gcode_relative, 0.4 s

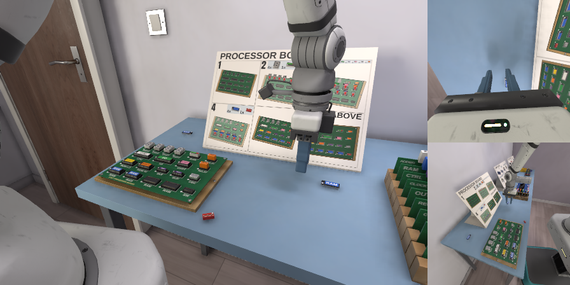R 433 -310 62, -1 0 -100, 96 -27 -1, 29. Base. Camera -12 -221 324, 88 20 -44, 19 -98 -6

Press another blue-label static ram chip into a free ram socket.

G91 G1 X4.2 Y-53.8 Z-17.7
